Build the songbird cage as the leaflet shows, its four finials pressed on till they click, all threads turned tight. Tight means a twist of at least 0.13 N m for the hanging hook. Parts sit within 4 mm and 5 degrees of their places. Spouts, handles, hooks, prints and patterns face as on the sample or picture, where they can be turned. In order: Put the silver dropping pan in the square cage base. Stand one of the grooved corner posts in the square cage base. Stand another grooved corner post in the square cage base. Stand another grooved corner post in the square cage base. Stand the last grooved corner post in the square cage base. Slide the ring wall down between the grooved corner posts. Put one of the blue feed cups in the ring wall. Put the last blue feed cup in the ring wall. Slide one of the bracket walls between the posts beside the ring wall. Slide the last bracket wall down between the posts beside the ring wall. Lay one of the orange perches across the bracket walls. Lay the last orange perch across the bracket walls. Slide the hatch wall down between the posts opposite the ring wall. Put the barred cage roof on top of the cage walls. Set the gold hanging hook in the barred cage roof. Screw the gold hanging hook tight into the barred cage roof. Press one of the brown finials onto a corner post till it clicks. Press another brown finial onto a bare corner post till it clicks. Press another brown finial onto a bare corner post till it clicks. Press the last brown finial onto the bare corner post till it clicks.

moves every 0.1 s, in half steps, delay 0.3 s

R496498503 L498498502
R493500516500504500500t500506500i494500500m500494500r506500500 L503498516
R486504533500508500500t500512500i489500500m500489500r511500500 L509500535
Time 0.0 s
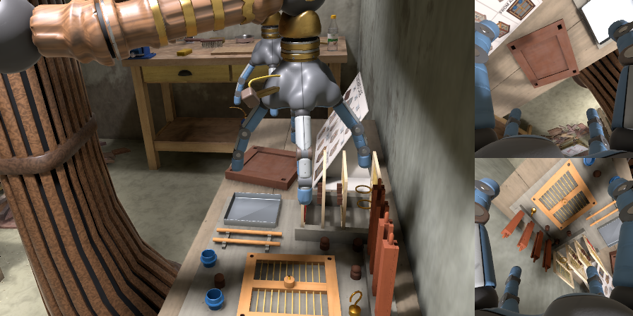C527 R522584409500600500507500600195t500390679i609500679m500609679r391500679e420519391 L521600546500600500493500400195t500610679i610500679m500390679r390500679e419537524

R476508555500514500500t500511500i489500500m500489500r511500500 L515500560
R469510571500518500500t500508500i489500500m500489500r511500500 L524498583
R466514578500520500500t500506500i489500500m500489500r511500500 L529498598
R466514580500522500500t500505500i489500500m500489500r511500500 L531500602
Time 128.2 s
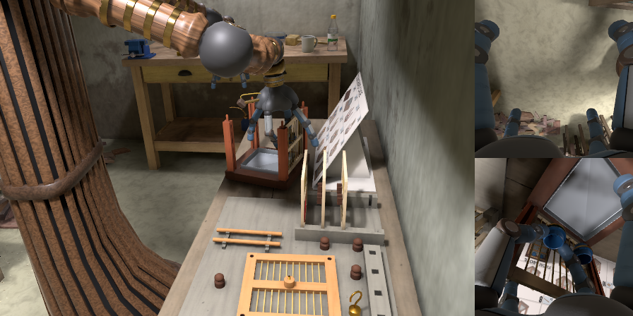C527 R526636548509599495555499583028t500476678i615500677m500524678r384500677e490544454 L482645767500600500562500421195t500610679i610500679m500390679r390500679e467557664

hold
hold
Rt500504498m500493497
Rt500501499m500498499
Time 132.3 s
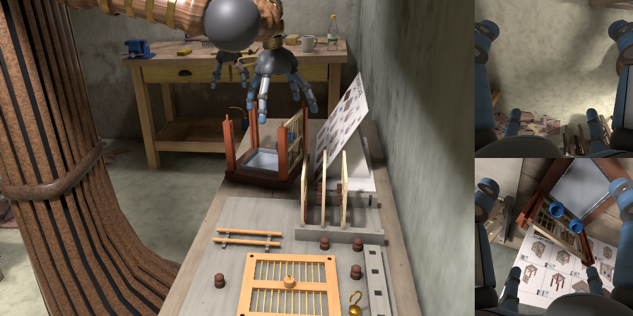C527 R526608549509599495555499583195t500389678i610500679m500610679r390500678e495530451 L482645767500600500562500421195t500610679i610500679m500390679r390500679e467557664

R512486457502506502500t500510500i488500500m500489500r512500500
R514490446502508502500t500506500i488500500m500489500r512500500
R516494442502510502500t500505500i488500500m500489500r512500500e489494461
R517496440502510502500t500504500i488500500m500489500r512500500
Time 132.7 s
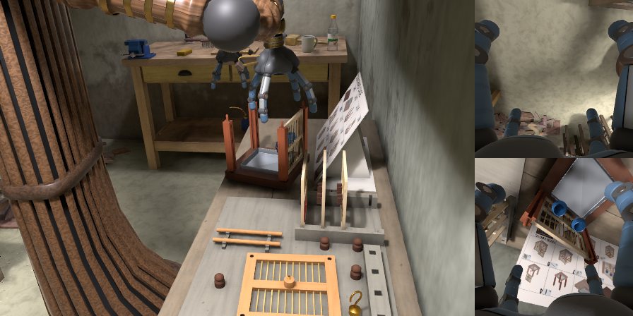C527 R528606545509600496557499582178t500402679i600500679m500600679r401500679e494530446 L482645767500600500562500421195t500610679i610500679m500390679r390500679e467557664

R518494442500510502500t500505500i488500500m500489500r512500500
R516494442500510502500t500507500i488500500m500489500r512500500
R516496442502510502500t500508500i488500500m500489500r512500500
R517496440502510502500t500509500i488500500m500489500r512500500e483498464
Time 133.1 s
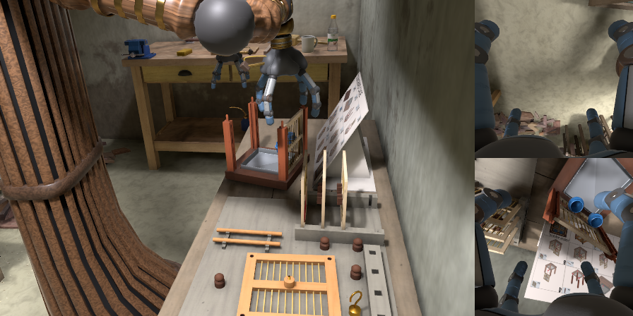C527 R532605531507600496563499577156t500410679i583500679m500585679r417500679e490529436 L482645767500600500562500421195t500610679i610500679m500390679r390500679e467557665

R517498440500510502500t500509500i488500500m500489500r512500500e486494468
R517500440500510502500t500509500i488500500m500488500r512500500e484498468
R516502442502510502500t500509500i488500500m500488500r512500500e482502469
R518500442502510502500t500510500i488500500m500488500r512500500
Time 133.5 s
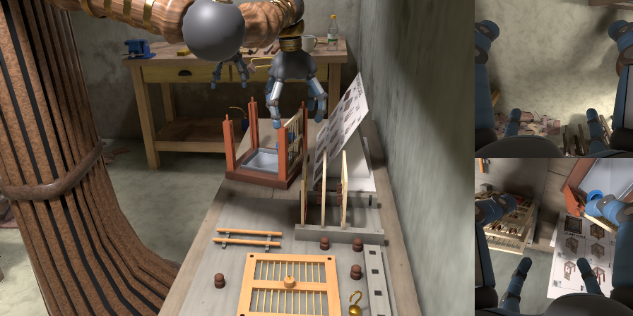C527 R536604519505600497569498572131t500421679i569500679m500572679r432500679e486529427 L482645767500600500562500421195t500610679i610500679m500390679r390500679e467557665

R516506442500510502500t500511500i488500500m500488500r512500500
R516512442500510502500t500512500i488500500m500487500r512500500
R516516444500510502500t500512500i488500500m500487500r512500500
R516518444502510502500t500512500i488500500m500487500r512500500
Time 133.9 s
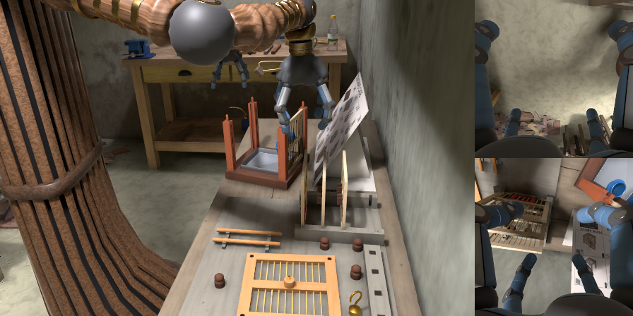C527 R540605506503600498574499567104t500434679i554500679m500557679r446500679e481530419 L481645767500600500562500421195t500610679i610500679m500390679r390500679e467557665

R514518444502508502500t500512500i487500500m500487500r512500500e486504482
R516518444500510500500t500512500i487500500m500487500r512500500e489500484
R516518446500510500500t500512500i487500500m500486500r512500500
R514520446502508502500t500512500i494500500m500487500r511500500
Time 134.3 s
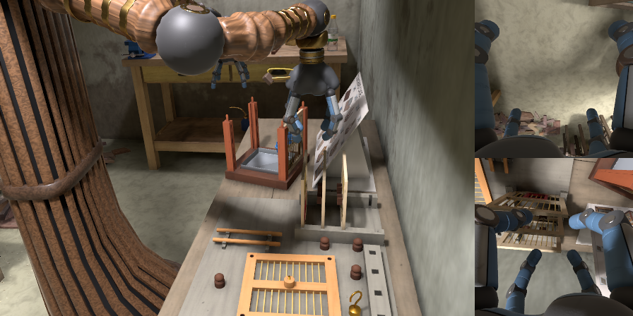C527 R544609496501600500578499562076t500447679i541500679m500544679r459500679e477532414 L482645767500600500562500421195t500610679i610500679m500390679r390500679e467557665

R510524457500506502500t500512500i494500499m500493499r506500500
R506528477500504500500t500512500i496500500m500495499r504500500
R500522492t500501500i496500499m500496499r503500499
Rt500503498i491500497m500492497r508500497
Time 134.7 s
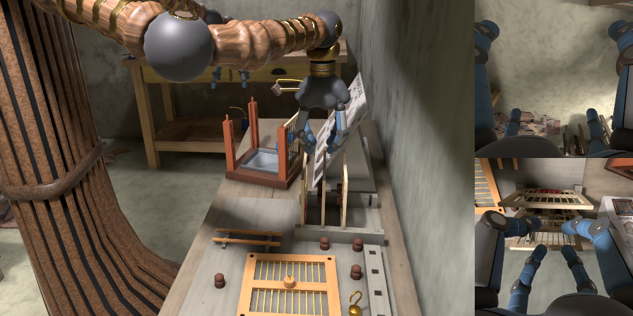C527 R548614484500600500583500556042t500465679i529500679m500527680r473500679e473534410 L482645767500600500562500421195t500610679i610500679m500390679r390500679e467557665

Rt500504500i499500500m500499500r501500500
Rt500503499i498500499m500499499r502500499
Rt500504499i496500498m500496498r504500498
R497512496t500502501i502500501m500503501r497500501
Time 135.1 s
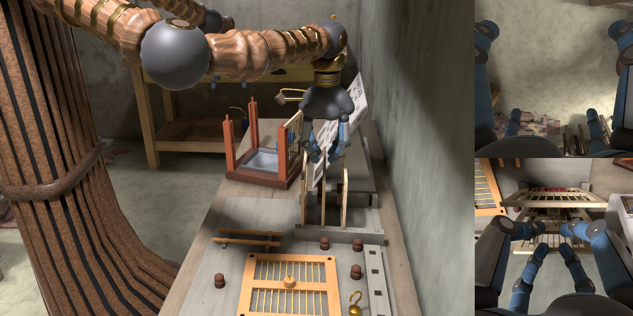C527 R548617483500600500583500556032t500470678i522500678m500522678r478500678e473535410 L482645767500600500562500421195t500610679i610500679m500390679r390500679e467557665

R498532498t500501500i499500500m500500501r499500500
R498540498500502500500t500503498i496500498m500496498r504500498e505514513
R498536498t500501500i503500501m500502501r498500501
R498520498
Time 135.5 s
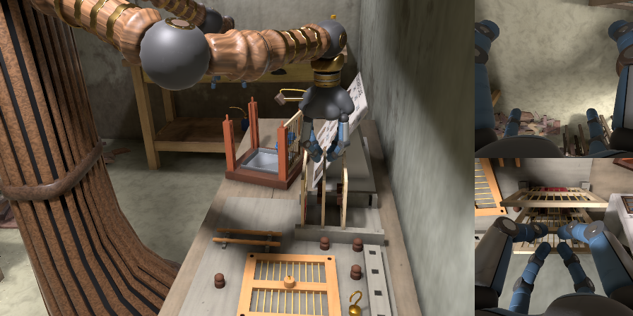C527 R548621483500600500583500556028t500474679i522500678m500522678r478500678e472537411 L481645767500600500562500421195t500610679i610500679m500390679r390500679e467557665

R496508499500500500500m500505502
hold
hold
Rt500501500i499500500m500499500r501500500
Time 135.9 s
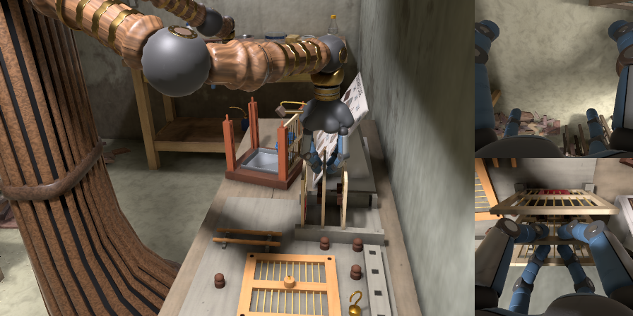C527 R548626483500600500583500555029t500475679i524500679m500524679r476500679e472539412 L482645767500600500562500421195t500610679i610500679m500390679r390500679e467557665

Rt500505500i495500500m500495500r505500500
hold
Rt500505500i495500500m500495500r505500500
Rt500505500i495500500m500495500r505500500
Rt500505500i495500500m500495500r505500500
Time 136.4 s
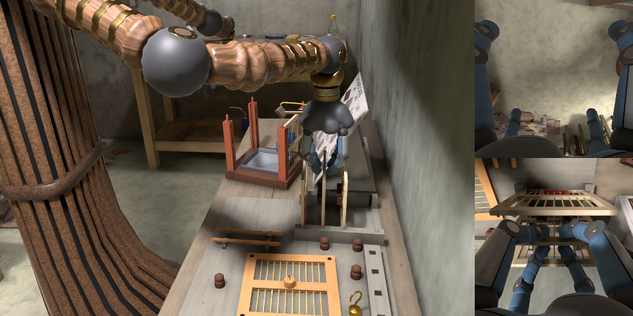C527 R548626483500600500583500555022t500479679i521500679m500521679r479500679e472539412 L482645767500600500562500421195t500610679i610500679m500390679r390500679e467557665

Rt500505500i495500500m500494500r506500500
Rt500502499i496500498m500496498r504500498
Rt500514491i479500487m501478486r522499486
Rt500525482i465501473m501464472r536498472
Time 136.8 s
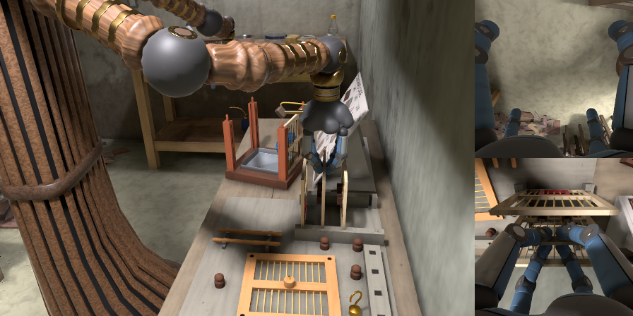C527 R548626483500600500583500555014t500484679i517500680m500517680r483501680e472539412 L481645767500600500562500421195t500610679i610500679m500390679r390500679e467557665

Rt500529478i461503467m503459466r541497465
Ri465505471m504461467r540496467
Rt500527480i466505472r539495467
R498496498
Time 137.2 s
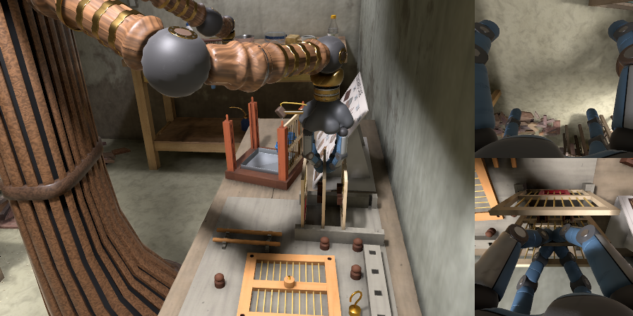C527 R548626483500600500584500555006t500487677i510497675m497513677r487503677e472539412 L482645767500600500562500421195t500610679i610500679m500390679r390500679e467557665

Ri466506473r539494468
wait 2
R498486498i467507473m505461468r539493467
R498468498
R498448498
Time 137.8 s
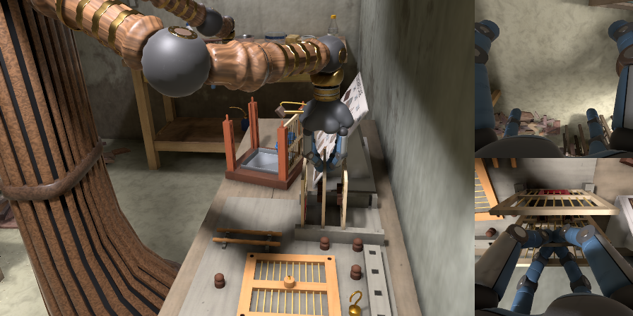C527 R548626483500600500584500555006t500487677i510497675m497513677r487503677e472539412 L482645767500600500562500421195t500610679i610500679m500390679r390500679e467557665

R496430499t499526480i467508473r539491467
R495414507500496500500e516456497
R495404515500492502500t499526480i467509473m506461468e523448504
R494400522500490502500e524450508
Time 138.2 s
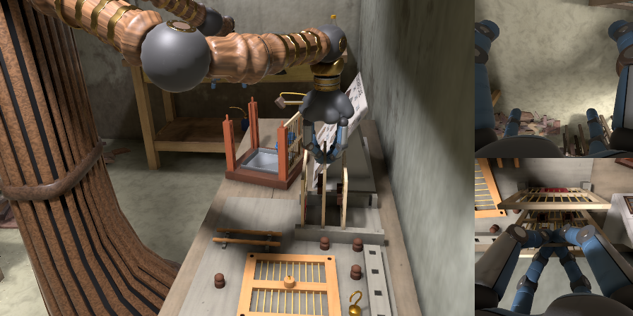C527 R548616483500600500584500555006t500487677i510497675m498513677r487503677e473535410 L482645767500600500562500421195t500610679i610500679m500390679r390500679e467557665

R492400524500490500500t499526481i467510474r539490467e522450508
R491402526500490500500t499526481r539489467e522448510
R491402530500488502500t499526480i467511473e526450518
R487420549500482502500t499526480e533460533
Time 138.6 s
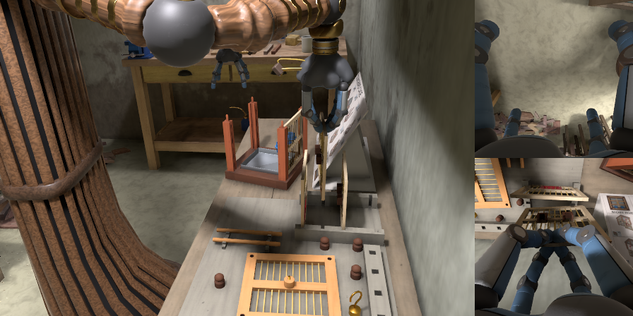C527 R547595487500600500580500560005t500487676i510497675m498513677r487503677e476523409 L482645767500600500562500421195t500610679i610500679m500390679r390500679e467557665

R481444575500472502500t499526480i467512473m506461467r539488466e539470548
R479464592500466500500t499526480e544480561
R479472595500466500500t498526480m507461467r539487466e543484565
R477476596500466500500t498526480i468513473e542484570
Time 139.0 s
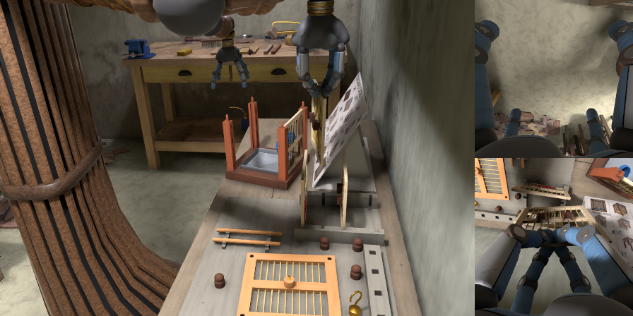C527 R544577501500600500568500574005t500487676i510497675m498513677r487503677e482514415 L481645767500600500562500421195t500610679i610500679m500390679r390500679e467557665

R477482596502464500500t498527480e537488568
R477486594502464500500t498527480i468514474r539486466
R477490594500464500500t498526480
R477490596500464500500t498526480r539485466
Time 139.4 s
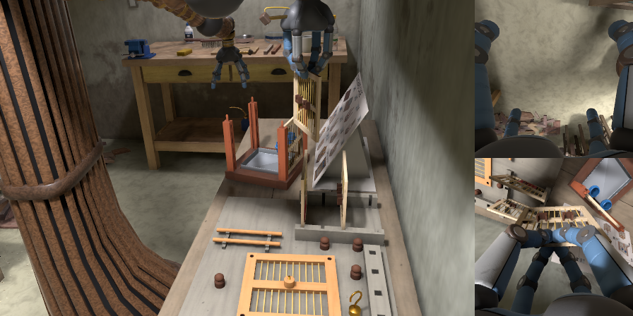C527 R540573520500600499549501587005t500487676i510497675m498513677r487503677e491510428 L482645767500600500562500421195t500610679i610500679m500390679r390500679e467557665

R476490598502464500500t498527480i468515474e527494580
R475490596502466500500t498527480m508461467e526486585
R477490594502466500500t498527480i468516474r539484465e522490583
R477490594502464500500t498527480e518496586
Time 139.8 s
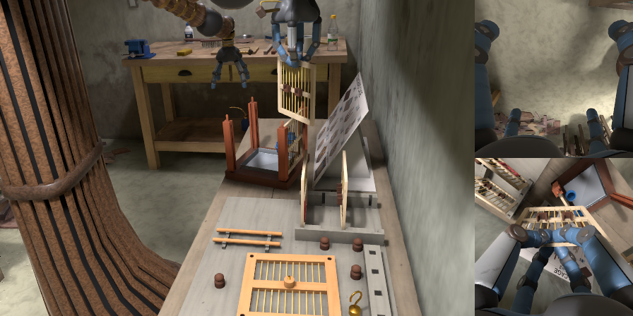C527 R536571542500600499523501597005t500487676i510497675m498513677r487503677e497509445 L482645767500600500562500421195t500610679i610500679m500390679r390500679e467557665

R477488596502464500500t498527480e515494591
R477490596502464500500t498527480i468517474r539483465e511492592
R477490594502466498500t498527480e508492594
R477502584500468498500t498527480e502500587
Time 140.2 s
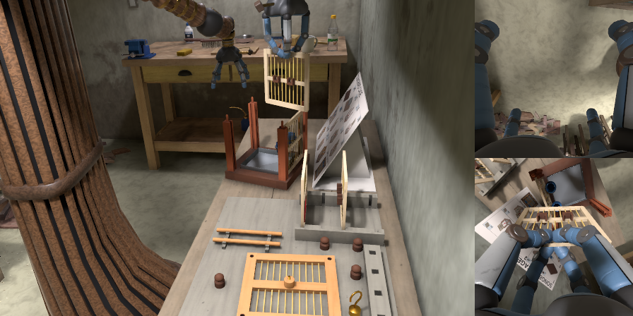C527 R531569563499600500496500600005t500487676i511497675m498513677r487503677e501506463 L481645767500600500562500421195t500610679i610500679m500390679r390500679e467557664

R481516571502472500500t497527480i468518474m509461467r540482465e500506575 Le497500507
R488528545502484500500t497527480
R494532513502494498500t497527480
R498522498t497527480i469519474r540481464
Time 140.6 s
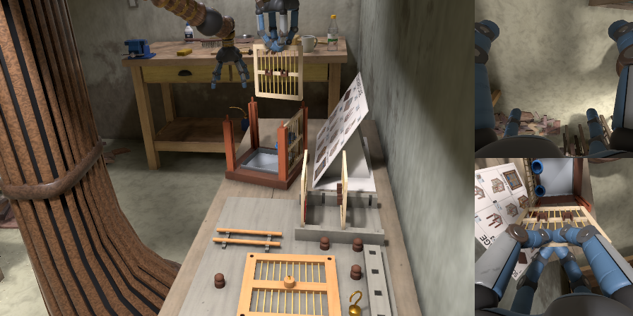C527 R527571584499600499471500596005t500487676i511498676m498513677r487503677e502506481 L481646767500600500562500421195t500610679i610500679m500390679r390500679e467557664

Rt497527480
Rt497527480
Rt497527480i469520474m510461466r540480464
Rt497527480
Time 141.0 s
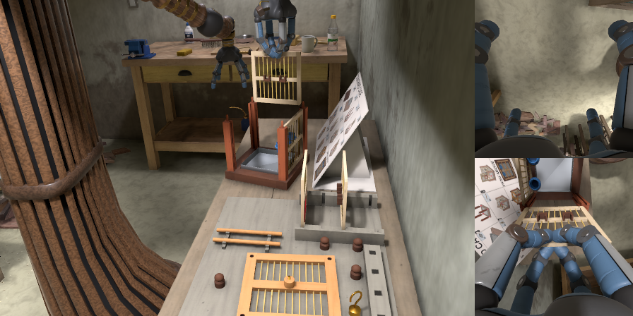C527 R527575585500600500470500595005t500487676i511498675m498513677r487502677e502508483 L482645767500600500562500421195t500610679i610500679m500390679r390500679e468557664

Rt497527480
R497500496t497527480i469521474
R499504494502502500500t497527480r540479464
R500506492504504501500t497527479
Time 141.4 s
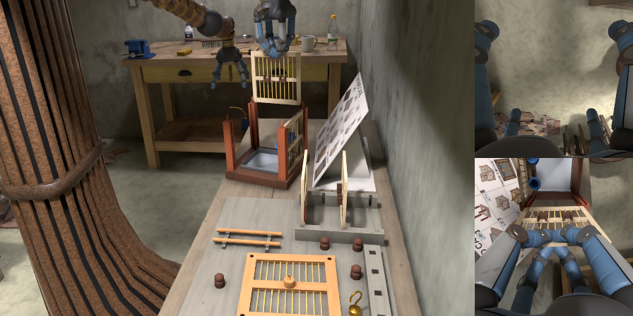C527 R527575585500600500470500595005t500487676i511498676m498513677r487502677e502508483 L481645767500600500562500421195t500610679i610500679m500390679r390500679e467557664

Rt497527479i469522474
R497498496502502500500t497527480m511461466
Rt497527480
Rt496527480
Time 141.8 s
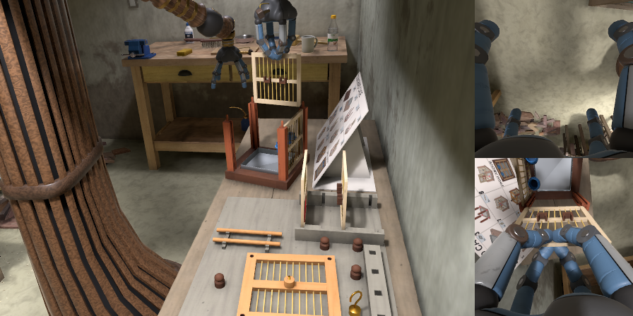C527 R527576584500600502472498596005t500487676i511498676m498513677r487502677e502510481 L482645767500600500562500421195t500610679i610500679m500390679r390500679e467557664

R498498498t496527480
R498502498t496527480
R498506498t496527480
R497508496t496527480
R497508496t496527480
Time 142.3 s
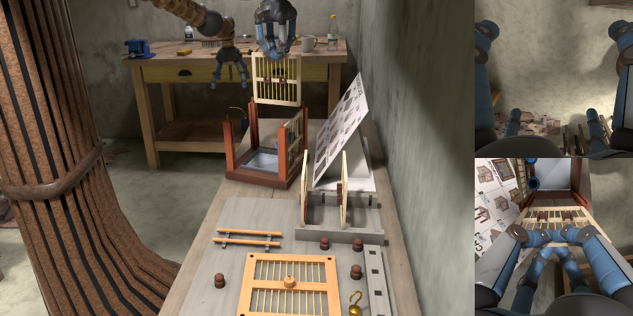C527 R527576584500600502472498596005t500487676i511498676m498513677r487502677e502510481 L481645767500600500562500421195t500610679i610500679m500390679r390500679e467557664

R496508499t496527480m512461466
R496506499t496527480
Rt496527479
Rt496527479
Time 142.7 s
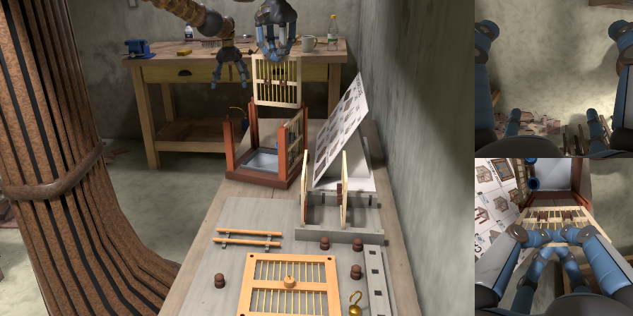C527 R527578584500600502472498596005t500487676i511498676m498513677r487502677e502511481 L482645767500600500562500421195t500610679i610500679m500390679r390500679e467557664

Rt496527479
Rt496527479
R497504496t496527479
R498522498t496527479
R498540498t496527479m513460465e498516511
R500556498t496527479
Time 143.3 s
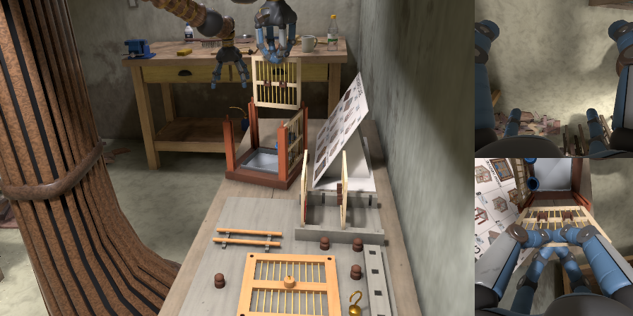C527 R527579584500600502472498596005t500487676i511498676m498513677r487502677e502512481 L482645767500600500562500421195t500610679i610500679m500390679r390500679e467557664

R500564498t495527479
R498570498t495527479
R498570498t495527479
R498568498t495527479e492532514
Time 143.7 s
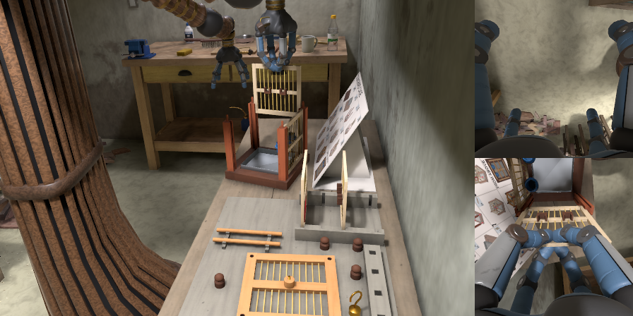C527 R527591585500600502472498596005t500487676i511498676m498513677r488502677e501518482 L482645767500600500562500421195t500610679i610500679m500390679r390500679e467557664

R498568498t495527479e492530514
R496568499t495527479e490536514
R496566499t495527479e490536514
R497552496t495527480
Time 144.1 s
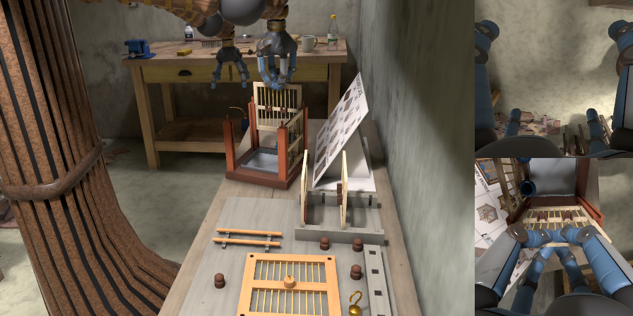C527 R528605585500600502472498596005t500487676i511498676m498513677r488502677e499525483 L482645767500600500562500421195t500610679i610500679m500390679r390500679e467557664

R497538496t495527480m514460465
R498524498t495527480
R498512498t495527479
R498502498t495527479
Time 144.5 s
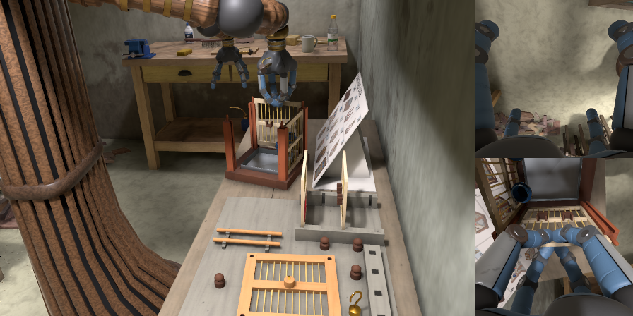C527 R527618585500600502472498596005t500487676i511498676m498513677r488502677e498532484 L482645767500600500562500421195t500610679i610500679m500390679r390500679e467557664

Rt495527479
Rt495527479
Rt495527479
R498498498t495527479
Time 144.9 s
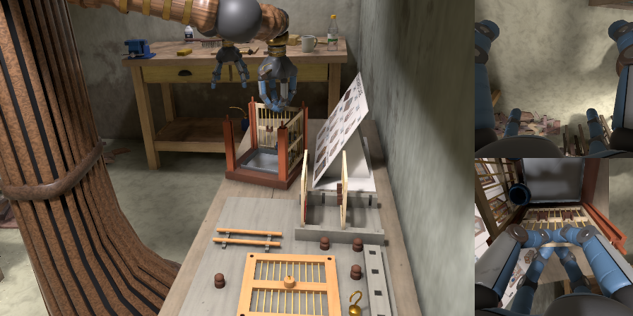C527 R528621585500600502472498596005t500487676i511498676m498513677r488502677e497533484 L482645767500600500562500421195t500610679i610500679m500390679r390500679e467557664

Rt495527479
Rt494527479m515460464
Rt494527479
Rt494527479
Rt494527479
Rt494527479
Rt494527479
Rt500523483i471515477m510463468r538484467
Rt500510494i488506493m508484490r517492489
R496502499t500499500i501501500m501501500r499499500
Rt500498500i502502500m502503500r498498500
Rt500498499i503502500m502503500r497498500
Rt500498499i503502499m502502499r498498499
Rt500496500i505502500m501504500r495499500
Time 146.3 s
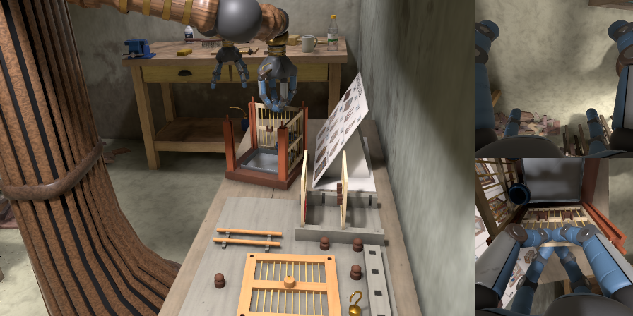C527 R527621585500600502472498596011t500484677i513497676m498515677r485503678e497533484 L481645767500600500562500421195t500610679i610500679m500390679r390500679e467557664

Rt500492502i509502502m501508501r492498501
Rt500492502i511503503m501508502r491498502
Rt500496501i507501502m501505501r495499501
Rt500499501i502500501r499500501
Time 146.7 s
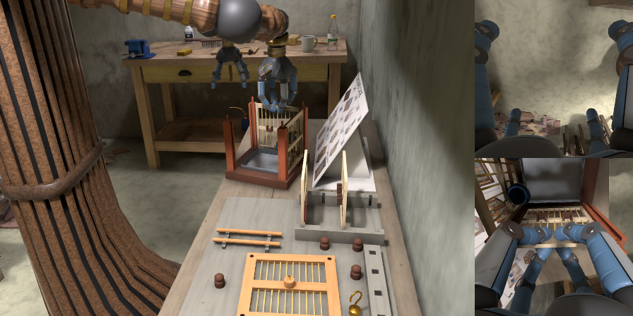C527 R527621585500600502472498596021t500479677i519499676m499520677r480501677e497533484 L482645767500600500562500421195t500610679i610500679m500390679r390500679e467557664

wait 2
Rm500500501
hold
R497480496
R499458496
R506442478500508500500
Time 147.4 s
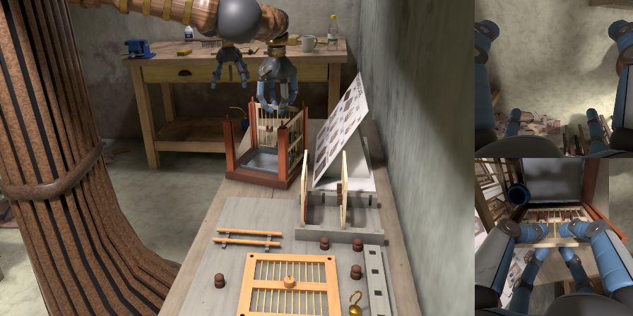C527 R527621585500600502472498596030t500475679i525500679m500525679r476500679e497533484 L482645767500600500562500421195t500610679i610500679m500390679r390500679e467557664

R512440453498516500500
R519454427500524500500e505482442
R525476408500530500500e501490429
R530494399500534502500e494502424
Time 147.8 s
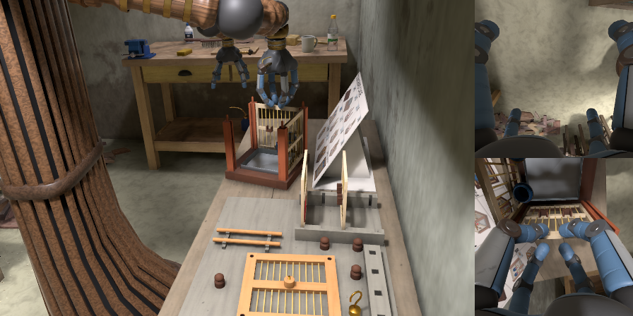C527 R528612582500600502476498597030t500475679i525500679m500525679r476500679e499529479 L482645767500600500562500421195t500610679i610500679m500390679r390500679e467557664

R530504399498536502500e489510431
R530506399498534502500e487508433
R528506399498534500500e485506434
R530504399498534500500e484504436
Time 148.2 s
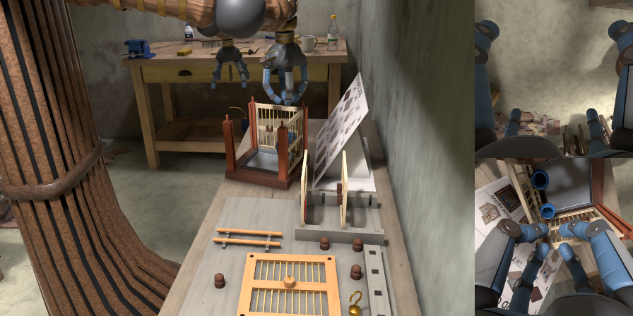C527 R535608562501600502499498600030t500475679i525500679m500525679r476500679e497528461 L482645767500600500562500421195t500610679i610500679m500390679r390500679e467557664

R530506399498534500500e480506439
R530506399498534500500e479508443
R528506399500534500500e477508443
R528506399500534502500e478506447
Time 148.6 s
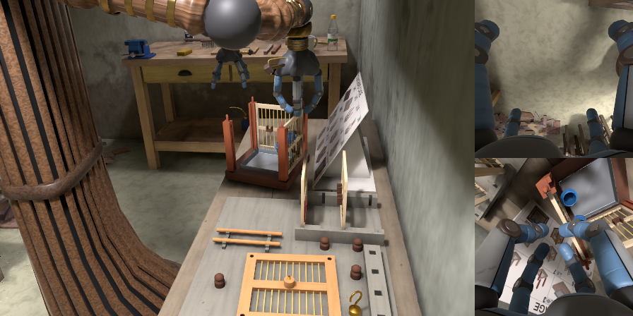C527 R542609538500600501528499596030t500475679i525500679m500525679r476500679e493529444 L481645767500600500562500421195t500610679i610500679m500390679r390500679e467557665

R528506399498536500500e477506451
R528506399498536500500e478506457
R528506399498534500500e476504458
R530506399500534500500e476504460
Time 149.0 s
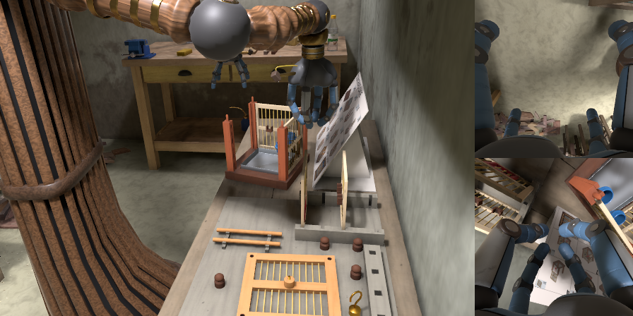C527 R549611516500600501552499585030t500475679i525500679m500525679r476500679e487531431 L482645767500600500562500421195t500610679i610500679m500390679r390500679e467557665

R530506399500534500500e479504465
R529508403498532500500e483504475
R525508414498530498500e484504479
R515516440498522498500e490506490
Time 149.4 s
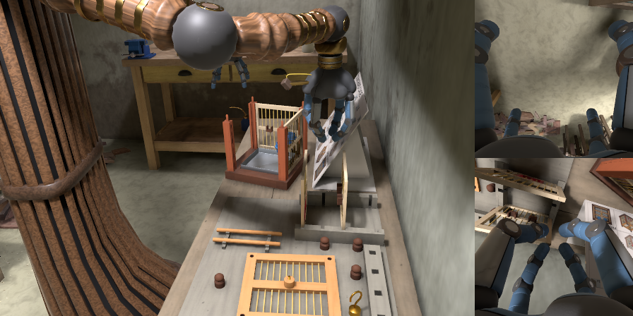C527 R555613497500600501571500571030t500475679i525500679m500525679r476500679e481532420 L481645767500600500562500421195t500610679i610500679m500390679r390500679e467557665

R506524466
R502520487500504500500
hold
hold
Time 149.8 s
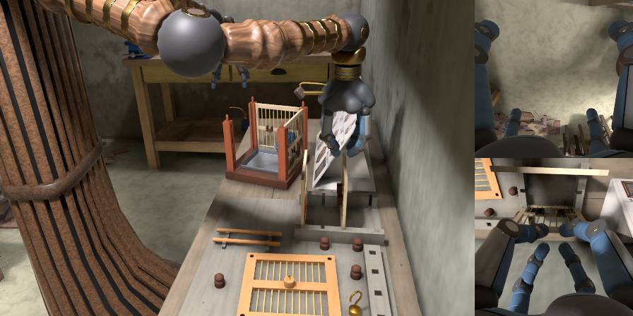C527 R560617480500600500583501556030t500475679i525500679m500525679r476500679e478533417 L481645767500600500562500421195t500610679i610500679m500390679r390500679e467557665

hold
R498516498
R498534498500498498500
R498540498
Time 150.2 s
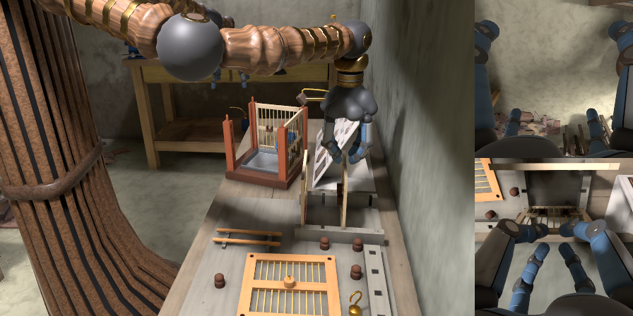C527 R560618480499600500583500555030t500475679i525500679m500525679r476500679e478534417 L482645767500600500562500421195t500610679i610500679m500390679r390500679e467557665

R499530496
R498518498
hold
hold
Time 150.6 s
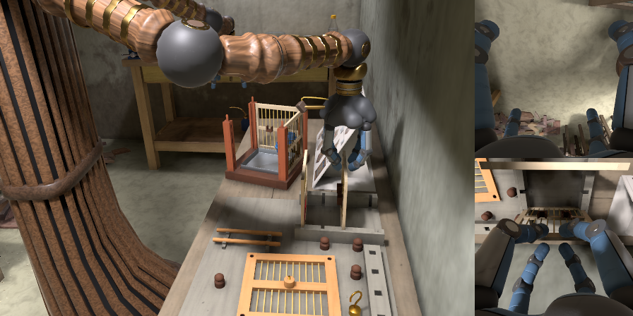C527 R561625480500600500583500556030t500475679i525500679m500525679r476500679e477538418 L482645767500600500562500421195t500610679i610500679m500390679r390500679e467557665

hold
Rt500505500i496500501m500494500r505500500
hold
Rt500505500i495500500m500494500r506500500
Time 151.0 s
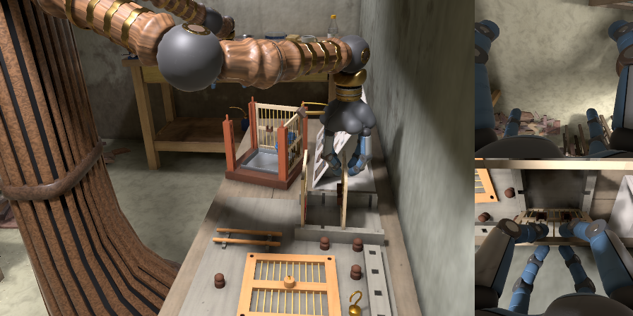C527 R561626480500600500583500556030t500475679i525500679m500525679r476500679e477539418 L481645767500600500562500421195t500610679i610500679m500390679r390500679e467557665

Rt500505499i493500499m500493499r506500499
Rt500505500m500494500r506500500
Rt500503500i494500500m500494499r506500500
Rt500505497i492501496m500491495r508499496
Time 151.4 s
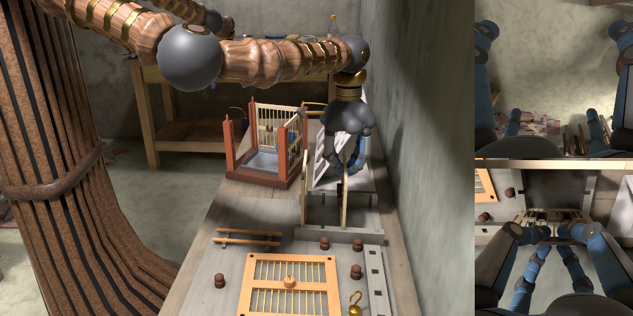C527 R561626480500600500583500556017t500481679i519500679m500518680r482500679e477538418 L482645767500600500562500421195t500610679i610500679m500390679r390500679e467557665

Rt500517489i476501484m501474482r525499483
Rt500527481i462501470m502462469r538498469
Rt500529479i462503468m503460466r540497465
Ri466505471m504461467r539496466
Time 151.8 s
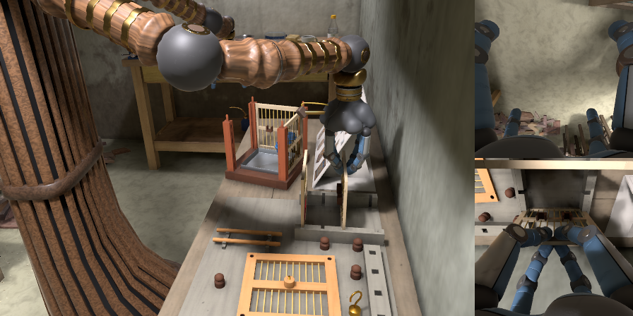C527 R561626480500600500583500556009t500485678i513498677m498513678r487502678e477538418 L482645767500600500562500421195t500610679i610500679m500390679r390500679e467557665

R498496498t500527480i467506472
hold
Ri467507473r538495467
R498488498
R498470498e508482500
